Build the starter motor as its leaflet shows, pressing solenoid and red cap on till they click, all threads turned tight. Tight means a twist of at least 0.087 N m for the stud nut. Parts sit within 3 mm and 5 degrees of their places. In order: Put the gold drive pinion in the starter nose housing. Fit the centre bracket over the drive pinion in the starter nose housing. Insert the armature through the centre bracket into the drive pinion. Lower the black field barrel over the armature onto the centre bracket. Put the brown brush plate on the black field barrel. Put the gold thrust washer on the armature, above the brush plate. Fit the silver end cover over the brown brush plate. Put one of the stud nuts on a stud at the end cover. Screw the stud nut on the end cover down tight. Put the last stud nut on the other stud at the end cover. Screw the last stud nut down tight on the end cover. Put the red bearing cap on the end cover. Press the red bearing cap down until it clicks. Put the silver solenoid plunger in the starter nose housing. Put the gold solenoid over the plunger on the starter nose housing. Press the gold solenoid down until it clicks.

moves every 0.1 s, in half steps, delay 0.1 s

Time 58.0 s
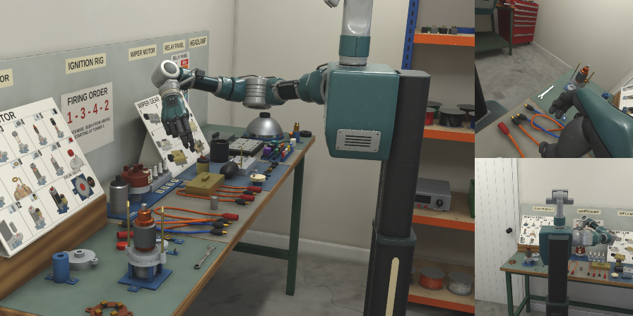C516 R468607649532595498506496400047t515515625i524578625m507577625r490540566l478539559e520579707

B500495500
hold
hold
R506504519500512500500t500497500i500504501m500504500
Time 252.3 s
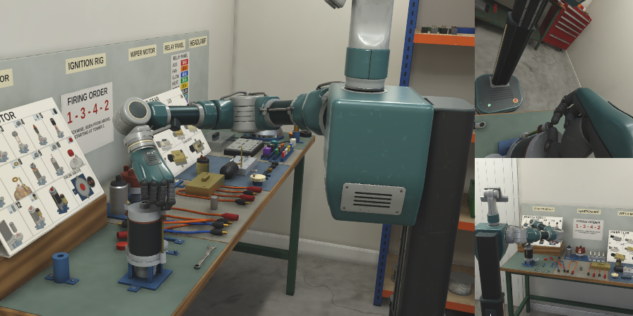C516 R461620543500600501559501420000t517534606i519554608m507544563r490543556l478542551e510575606

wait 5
R502502497
R502502497500504500500
R501502496500530500500
R499504497500558500500
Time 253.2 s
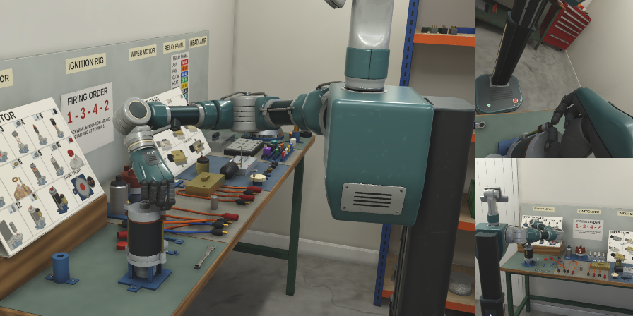C516 R461620543500600501557501418000t518534606i519554608m507544563r490543556l478542551e512575607

R500502500500574500500
R500502500500578500500
R500502500500578500500
R502502501500576500500e559484534
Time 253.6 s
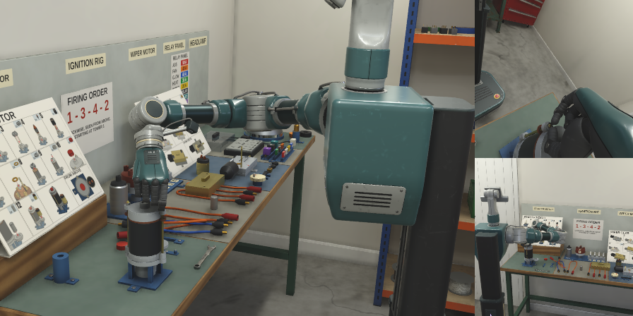C516 R460620543501600501508501400000t517534606i519554608m507544563r490543556l478542551e523575614

R502502501499576502500t501504498m500501500
R503502499499578502500
R503502499500578500500
R503502499500578500500
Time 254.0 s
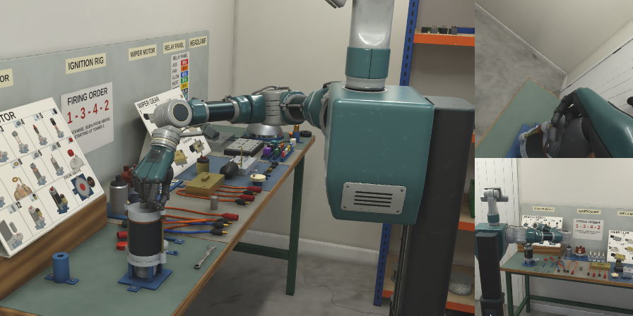C516 R460619544500600499455500411000t517534606i519554608m507545563r490543556l478542551e533572619

R504502501500576500500
R506502499500576500500
R506502499502578501500
R506502499502572501500
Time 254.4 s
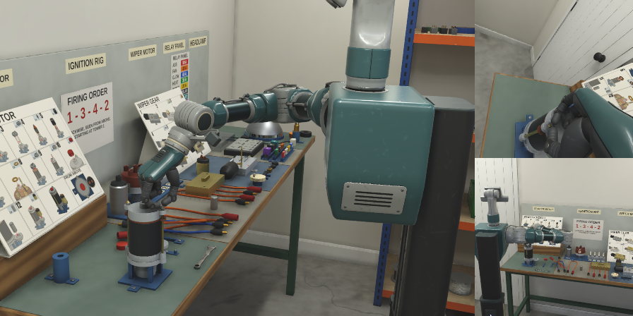C516 R460619545500600499415499447000t517534606i519554608m507545563r490543556l478542551e536571620

R503502495500546500500
R502502494500520500500
hold
hold
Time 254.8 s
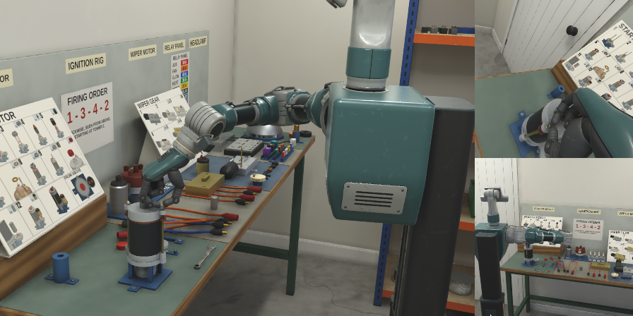C516 R460619545499600498404499473000t517534606i519554608m507545563r490543556l478542551e535573620

R503502492i500497498
R502502489500498500500t501501499i500499499
R502500489500494500500t500499500i500501500
R502500489500484500500t500498500
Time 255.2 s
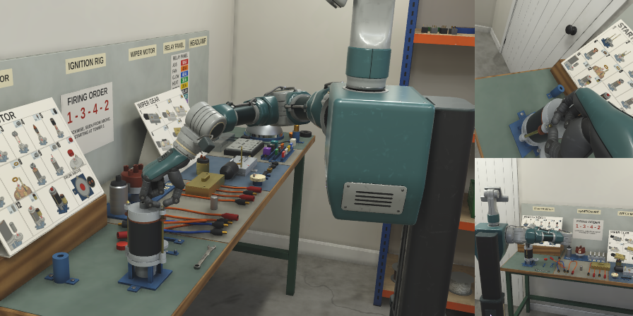C516 R461619545499600498404499472001t516534606i519554608m507545563r490543556l478542551e535573619

R501500491500456500500t501497500i500502500e515478510
R501500496500430500500t501497500i500503500e515472510
R499498497500418500500t501496500i500505500
R501498496500414500500t500497500m500500501
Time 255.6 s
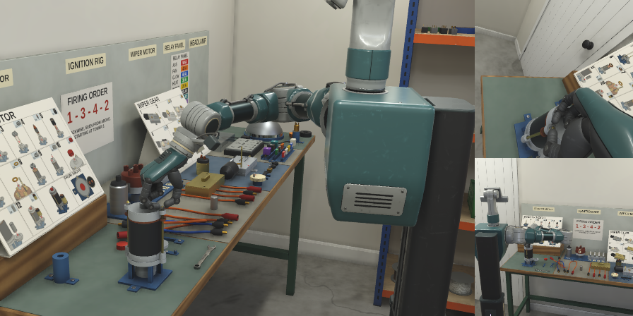C516 R461619544500600499420500440005t517531606i519557608m507545563r490543556l478542551e535569620

R502498494499410502500t500501500i499505500m500499505r500500503l500500503
R502498494499404502500m500499506r500499504l500499504
R505498493500400500500m500500506r500498507l501498506
R506500492500396500500m500500506
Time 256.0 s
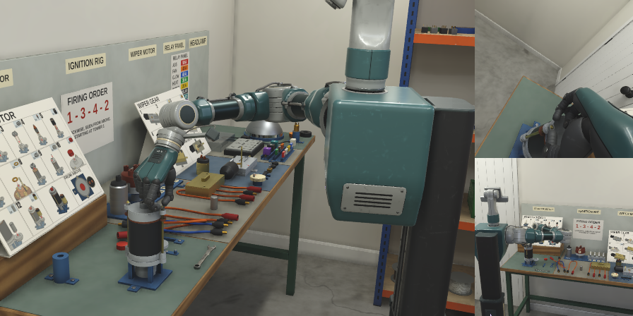C516 R461620544500600500474500403008t517531606i518562608m507544568r490542559l478541554e527572617

R505500493500394500500m499499505r500500503l500500502e426512459
R506500495500394500500r500500502l500500502e424508452
R506500495500408500500r500500502e434504455
R505502496500446500500m500500501e460500473
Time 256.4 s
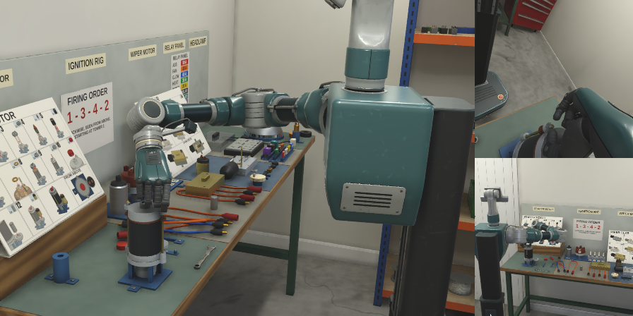C516 R461620543500600500547500412007t517531606i518563608m506543573r490541564l478540558e512574608

Rr500499501
Rr500499501l500499501
hold
Rt500504500i500496500
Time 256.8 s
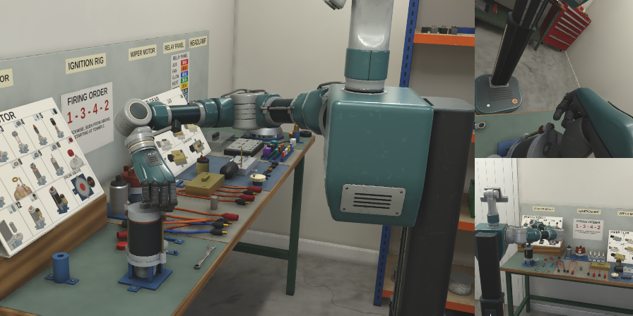C516 R462620543500600500560500420007t517531606i518563608m506543574r490540566l478539560e511573607

Rt500505500i500495500
Ri500495500
Rt500498500i500495500
Ri501495500
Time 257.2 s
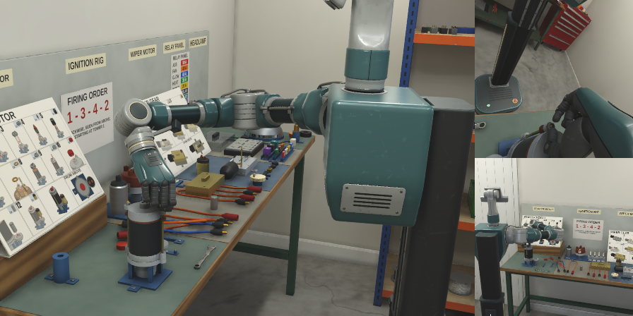C516 R461620543500600501559500420002t517534607i518558608m506543574r490540566l478539560e511573607

Ri501495500
hold
Rt501504498i500497498m500500499r500500499l501500499
Rt501509496i501494495m500500497r500500497l501500497
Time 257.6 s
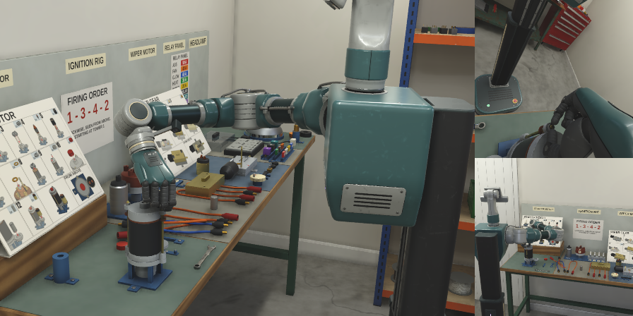C516 R462620543500600501559500420002t517532606i519553608m506543574r490540566l478539560e510573606

Rt502512495i502491494
R504498498500512500500t501510495m500500497r500500497l501500497
R503500499500550500500t501511494i502489493m500500497r500500497l501501497
R502500501502588501500m500500497r500500497
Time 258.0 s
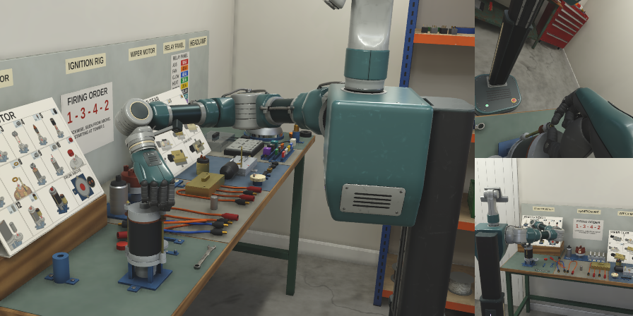C516 R461620543500600501547500412000t518534606i519554608m506544570r490540562l479539556e514573609

R502500501502606501500m500500497r500500497l500500498
R502500501500608500500t501511494m500500497r500500497l500500498
R502502501500604500500e572478537
R503502499500602500500m500500497r500501498l500501498
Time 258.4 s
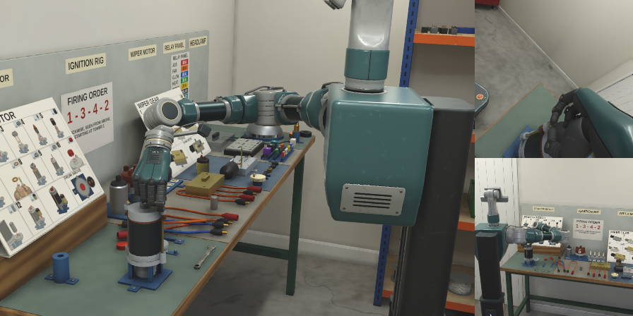C516 R460620544500600501474501404000t517534607i521555608m506544566r491540559l479540553e529571618

R504500501500596500500
R506500499499590502500
R507502497499588502500m500501498r499501499l500501499e524518504
R507502497500590500500e507550493
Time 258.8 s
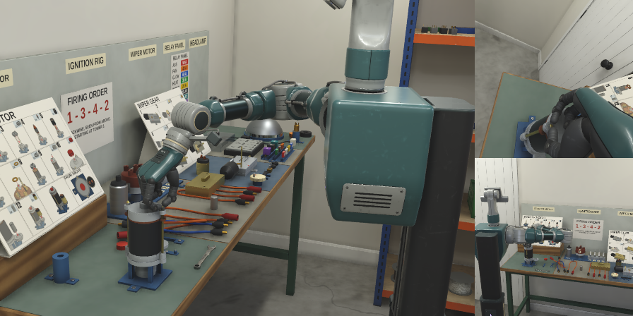C516 R460620545500600499420500440000t517534607i521555608m506544564r490541557l479541552e536570621

R505500496500578500500
R503500495501546503500r500502499l500501499
Re498512496
hold
